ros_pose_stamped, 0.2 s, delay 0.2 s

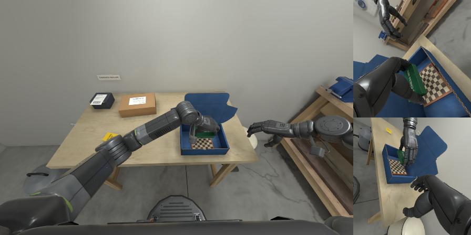R 353 -390 1001, 9 11 -99, 64 76 14, 64, tips 15 7 124, 21 86 125, 4 86 125, -13 87 121, -28 89 109. L 417 -157 968, 24 -2 -97, 0 100 -3, 96, tips 15 10 123, 21 -104 125, 4 -101 125, -12 -101 122, -28 -98 105. Base. Head -1 48. Camera 70 -6 1480, 67 -1 -74, -2 -100 0
right_pose: {position: {x: 0.3534, y: -0.3903, z: 1.0009}, orientation: {x: 0.342, y: 0.937, z: 0.067, w: 0.025}}
right_gripper: {position: 0.0642}
right_thumb: {thumb_x: 0.0146, thumb_y: 0.0070, thumb_z: 0.1241}
right_index: {index_x: 0.0211, index_y: 0.0862, index_z: 0.1254}
right_middle: {middle_x: 0.0038, middle_y: 0.0862, middle_z: 0.1255}
right_ring: {ring_x: -0.0128, ring_y: 0.0870, ring_z: 0.1214}
right_little: {little_x: -0.0278, little_y: 0.0890, little_z: 0.1087}
left_pose: {position: {x: 0.4166, y: -0.1574, z: 0.9678}, orientation: {x: -0.001, y: 0.992, z: -0.013, w: 0.123}}
left_gripper: {position: 0.0960}
left_thumb: {thumb_x: 0.0154, thumb_y: 0.0104, thumb_z: 0.1235}
left_index: {index_x: 0.0209, index_y: -0.1037, index_z: 0.1248}
left_middle: {middle_x: 0.0042, middle_y: -0.1008, middle_z: 0.1254}
left_ring: {ring_x: -0.0122, ring_y: -0.1005, ring_z: 0.1219}
left_little: {little_x: -0.0281, little_y: -0.0983, little_z: 0.1054}
base: {forward: 0.0000, left: 0.0000, turn_left: 0.000}
head: {pan: -0.018, tilt: 0.837}

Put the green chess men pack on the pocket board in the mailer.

right_gripper: {position: 0.0636}
right_thumb: {thumb_x: 0.0147, thumb_y: 0.0071, thumb_z: 0.1241}
right_index: {index_x: 0.0210, index_y: 0.0856, index_z: 0.1254}
right_middle: {middle_x: 0.0037, middle_y: 0.0859, middle_z: 0.1259}
right_ring: {ring_x: -0.0128, ring_y: 0.0863, ring_z: 0.1218}
right_little: {little_x: -0.0278, little_y: 0.0891, little_z: 0.1087}
left_pose: {position: {x: 0.4185, y: -0.1570, z: 0.9486}, orientation: {x: 0.000, y: 0.992, z: -0.014, w: 0.122}}
left_gripper: {position: 0.0828}
left_thumb: {thumb_x: 0.0145, thumb_y: -0.0037, thumb_z: 0.1264}
left_index: {index_x: 0.0211, index_y: -0.0978, index_z: 0.1264}
left_middle: {middle_x: 0.0042, middle_y: -0.0940, middle_z: 0.1258}
left_ring: {ring_x: -0.0126, ring_y: -0.0966, ring_z: 0.1224}
left_little: {little_x: -0.0282, little_y: -0.0989, little_z: 0.1049}
base: {forward: -0.0001, left: -0.0001, turn_left: 0.000}
